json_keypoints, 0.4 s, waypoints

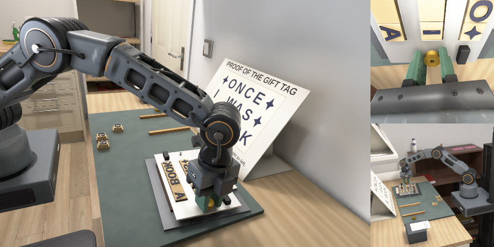R 519 -350 53, 0 0 -100, 100 9 0, 25. Base. Camera 303 -653 421, 38 81 -45, 92 -39 8
{"arm": {"points": [519.1, -350.7, 173.3, 496.5, -352.6, 53.3, 541.5, -348.3, 53.3]}, "base": [0.0, 0.0, 0.000]}

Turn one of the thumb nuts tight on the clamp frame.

{"arm": {"points": [518.9, -350.6, 173.2, 507.4, -337.9, 53.3, 530.6, -363.0, 53.2]}, "base": [0.2, 0.1, 0.000]}
